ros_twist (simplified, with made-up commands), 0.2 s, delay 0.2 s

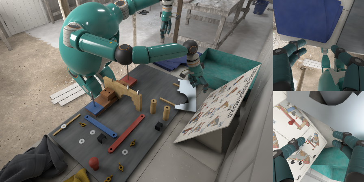R 752 -77 85, 40 3 -92, -67 69 -27, 63, tips 0 -40 140, 12 40 141, -12 40 141. L 428 216 204, 0 -1 -100, 0 -100 1, 60, tips 0 39 145, 12 -38 147, -12 -38 147. Base. Camera 785 -827 686, -36 65 -67, 88 47 -2

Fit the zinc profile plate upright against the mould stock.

right_twist: {linear: {x: 0.012, y: 0.028, z: -0.028}, angular: {x: 0.59, y: 0.13, z: -1.13}}
right_gripper: {position: 0.064}
right_thumb: {thumb_x: 0.000, thumb_y: 0.000, thumb_z: 0.000}
right_index: {index_x: 0.000, index_y: 0.000, index_z: 0.000}
right_middle: {middle_x: 0.000, middle_y: 0.000, middle_z: 0.000}
left_twist: {linear: {x: 0.000, y: 0.000, z: 0.000}, angular: {x: 0.00, y: 0.00, z: 0.00}}
left_gripper: {position: 0.060}
left_thumb: {thumb_x: 0.000, thumb_y: 0.000, thumb_z: 0.000}
left_index: {index_x: 0.000, index_y: 0.000, index_z: 0.000}
left_middle: {middle_x: 0.000, middle_y: 0.000, middle_z: 0.000}
cmd_vel: {linear: {x: 0.000, y: 0.000}, angular: {z: 0.00}}
